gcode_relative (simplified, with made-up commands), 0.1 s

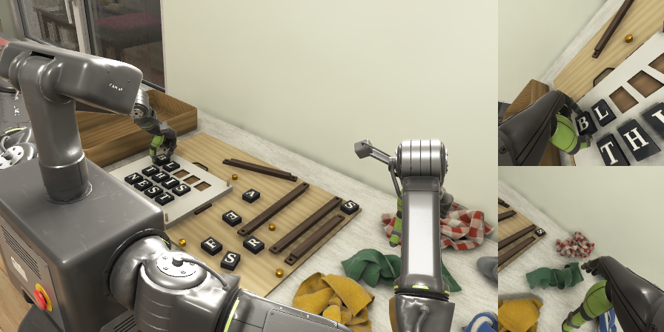R 480 -386 219, 0 0 -100, 100 0 0, 96, tips 15 -12 123, 21 106 124, 4 106 125, -13 107 122, -28 104 102. L 487 379 46, -11 13 -99, -99 0 11, 24, tips 15 -20 124, 15 -72 125, 7 -45 62, -10 -42 56, -22 -42 51. Base. Camera -211 -552 724, 66 54 -52, 66 -75 5

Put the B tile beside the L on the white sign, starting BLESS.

T1 G91 G1 X0.3 Y-0.5 Z-0.3
T2 G91 G1 X-0.5 Y0.1 Z-1.1 A-2.0 B-1.5 C0.0 S9.0
T2 M100 (thumb) 0.1 1.5 0.4
T2 M100 (index) 0.1 -1.5 0.5
